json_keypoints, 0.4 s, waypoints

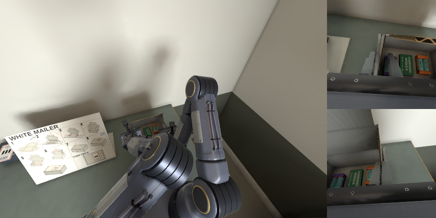R 501 -196 120, 93 -1 -37, -2 -100 -2, 2. L 514 10 133, 77 1 -64, 4 -100 2, 26. Base. Camera 47 -29 789, 64 -23 -73, -34 -94 0
{"right": {"points": [389.2, -194.6, 164.3, 501.0, -185.2, 120.3, 500.5, -207.2, 119.9]}, "left": {"points": [421.9, 8.9, 209.5, 515.2, -12.7, 133.7, 513.6, 33.7, 132.7]}, "base": [0.0, 0.0, 0.000]}

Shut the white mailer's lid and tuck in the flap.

{"right": {"points": [389.2, -194.5, 164.2, 501.0, -186.2, 120.2, 500.5, -206.2, 119.8]}, "left": {"points": [370.5, -7.5, 341.8, 436.6, -30.5, 241.6, 450.1, 12.8, 251.3]}, "base": [-0.1, -0.1, 0.000]}
